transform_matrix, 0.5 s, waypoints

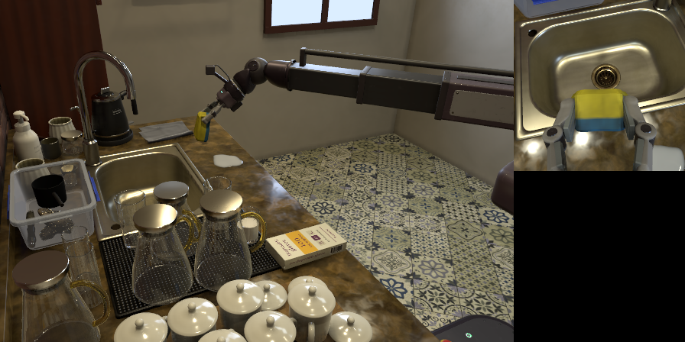R 688 690 1003, 14 77 -62, 98 -17 0, 37. Camera -418 1051 1454, 79 -38 -48, -42 -91 1
matrix: 0.105 0.985 0.139 0.688 0.615 -0.174 0.769 0.690 0.782 0.004 -0.623 1.003; gripper: 0.037

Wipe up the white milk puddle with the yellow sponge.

matrix: 0.015 1.000 0.020 0.716 0.766 -0.025 0.642 0.570 0.642 0.006 -0.766 0.975; gripper: 0.036
